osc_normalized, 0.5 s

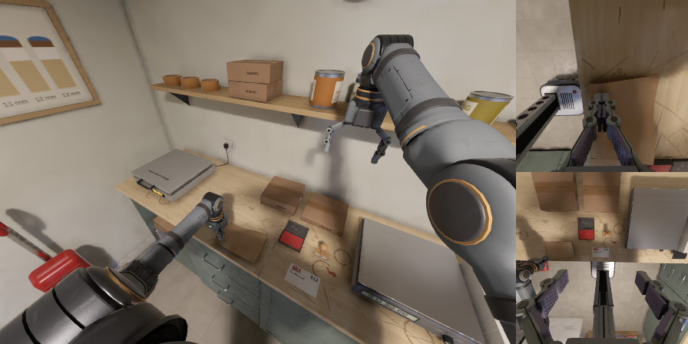R 608 33 515, 0 0 -100, 0 -100 0, 106. L 445 428 45, 0 -1 -100, 100 -1 0, 0. Camera 132 47 763, 69 40 -60, 50 -87 0

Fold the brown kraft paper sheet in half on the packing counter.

[-0.003, -0.002, 0.002, 0.000, 0.000, 0.000, -1.00, 0.001, 0.000, -0.153, 0.000, 0.000, 0.000, 1.00]
